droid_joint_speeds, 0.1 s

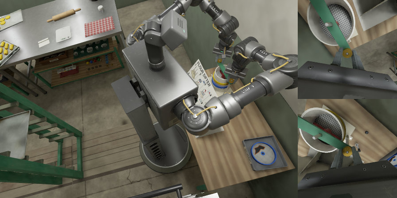R joints 102 9 -111 101 -69 7 150, 503 -73 205, 0 0 -100, 51 -86 0, 27. L joints 110 5 -128 94 -53 17 -148, 546 91 205, 0 0 -100, -57 82 0, 28. Torso joints 880. Base. Camera -109 -432 1154, 10 48 -87, 87 -46 -15

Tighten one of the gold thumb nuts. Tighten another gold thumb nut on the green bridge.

[0.00, -0.01, 0.00, 0.00, 0.00, 0.00, 0.01, 1.00, 0.00, 0.01, 0.00, 0.01, 0.00, -0.01, 0.00, 1.00, 0.001, 0.000, 0.000, 0.00]
